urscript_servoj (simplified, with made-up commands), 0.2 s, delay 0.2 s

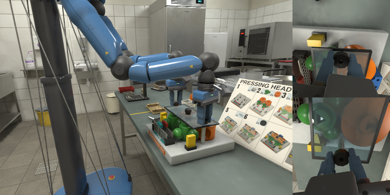R joints 13 27 73 0 -100 -136, 581 -333 930, 0 0 -100, 84 55 0, 29. L joints -36 31 65 0 -97 135, 515 -106 932, 0 0 -100, 99 15 0, 29. Torso joints 781. Base. Camera 340 -941 1208, 3 96 -28, 100 -4 -3
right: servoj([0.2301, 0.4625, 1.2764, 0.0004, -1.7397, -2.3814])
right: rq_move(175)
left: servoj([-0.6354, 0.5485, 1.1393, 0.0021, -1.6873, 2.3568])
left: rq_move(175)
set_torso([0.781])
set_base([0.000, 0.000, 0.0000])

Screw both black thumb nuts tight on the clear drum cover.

right: servoj([0.2309, 0.4628, 1.2774, 0.0011, -1.7407, -1.5224])
right: rq_move(202)
left: servoj([-0.6356, 0.5510, 1.1335, 0.0016, -1.6857, 1.4967])
left: rq_move(197)
set_base([0.000, 0.000, -0.0001])
